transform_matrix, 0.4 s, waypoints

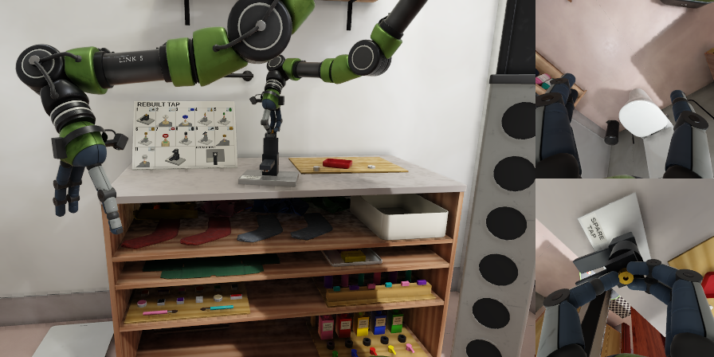R 631 -195 170, 1 0 -100, 21 -98 0, 7, tips 0 -14 128, 12 11 130, -12 9 130. L 443 593 129, 0 0 -100, -100 0 0, 126, tips 0 75 145, 12 -74 147, -12 -74 147. Base. Camera -142 906 344, 56 -79 -24, -81 -58 1
right matrix: 0.977 0.211 0.005 0.631 0.211 -0.977 -0.001 -0.195 0.005 0.002 -1.000 0.170; gripper: 0.007; thumb: 0.000 -0.014 0.128; index: 0.012 0.011 0.130; middle: -0.012 0.009 0.130
left matrix: 0.000 -1.000 -0.002 0.443 -1.000 0.000 -0.002 0.593 0.002 0.002 -1.000 0.129; gripper: 0.126; thumb: 0.000 0.075 0.145; index: 0.012 -0.074 0.147; middle: -0.012 -0.074 0.147
base: 0.000 0.000 0.000

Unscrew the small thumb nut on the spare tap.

right matrix: 0.996 0.087 -0.001 0.632 0.087 -0.996 0.001 -0.195 -0.001 -0.001 -1.000 0.169; gripper: 0.011; thumb: 0.000 -0.016 0.128; index: 0.012 0.014 0.130; middle: -0.012 0.012 0.130
